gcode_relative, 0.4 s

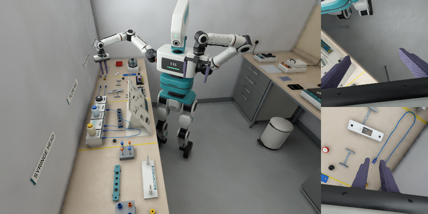R 208 -652 191, 0 1 -100, 82 -57 0, 26. L 306 213 409, 0 0 -100, 0 100 0, 128. Base. Camera 1316 442 985, -70 -33 -63, -43 90 2

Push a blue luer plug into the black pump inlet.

T1 G91 G1 X-12.9 Y-27.6 Z-38.6 A-0.1 B0.1 C-16.3 S26.0
